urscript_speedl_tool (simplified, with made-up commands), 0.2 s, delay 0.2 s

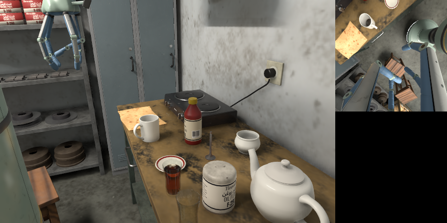R -292 105 707, 0 100 0, -96 0 -29, 77, tips 0 36 156, 57 -19 191, 29 39 192, -29 39 192, -58 -19 191. Camera 413, -2 36 93, 100 4 0

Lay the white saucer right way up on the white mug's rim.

speedl(in_tool([0.049, -0.118, 0.097, -0.08, -0.04, 1.15]), a=5)
rq_move(138)
set_thumb([0.000, -0.008, -0.022])
set_index([0.000, 0.000, 0.000])
set_middle([0.000, 0.000, 0.000])
set_ring([0.000, 0.000, 0.000])
set_little([0.000, 0.000, 0.000])
